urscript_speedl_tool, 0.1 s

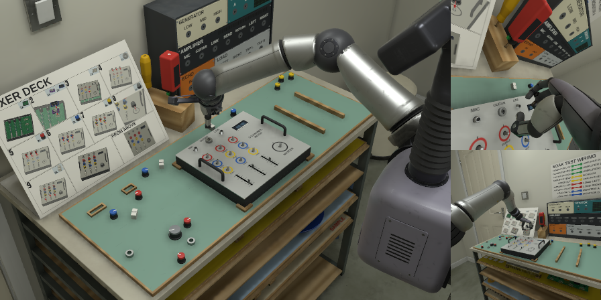R -42 854 1152, 0 100 0, 11 0 99, 18, tips 12 19 90, 14 60 92, 5 37 59, -8 34 54. Base. Camera 970, 0 64 77, 100 0 0

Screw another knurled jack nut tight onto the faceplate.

speedl(in_tool([0.000, 0.000, 0.000, 0.00, 0.00, 0.00]), a=5)
rq_move(200)
set_thumb([0.000, 0.000, 0.000])
set_index([0.000, 0.000, 0.000])
set_middle([0.000, 0.000, 0.000])
set_ring([0.000, 0.001, 0.011])
set_base([0.000, 0.000, 0.00])
